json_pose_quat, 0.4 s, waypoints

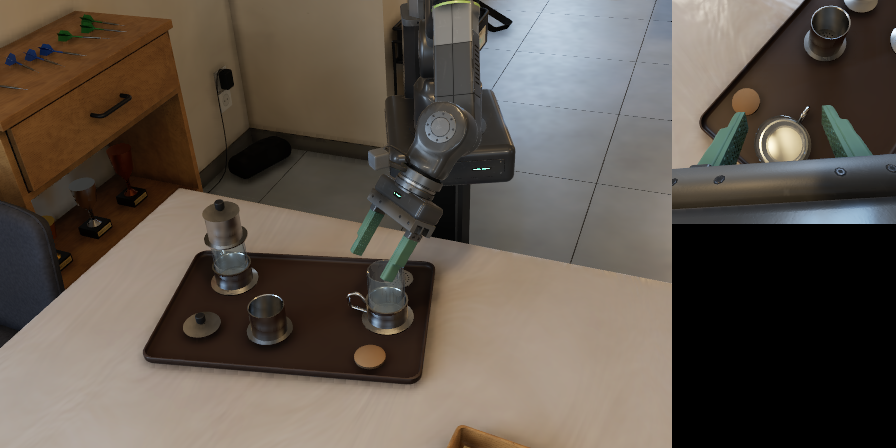R 613 -173 125, 34 -53 -78, -85 -53 0, 72. Camera 1516 -164 822, -82 -6 -57, -1 100 -8
{"arm": {"position": [0.613, -0.173, 0.125], "rotation": [0.160, 0.825, -0.455, 0.293], "gripper": 0.072}}

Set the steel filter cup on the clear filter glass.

{"arm": {"position": [0.625, -0.328, 0.099], "rotation": [0.190, 0.773, -0.541, 0.271], "gripper": 0.084}}
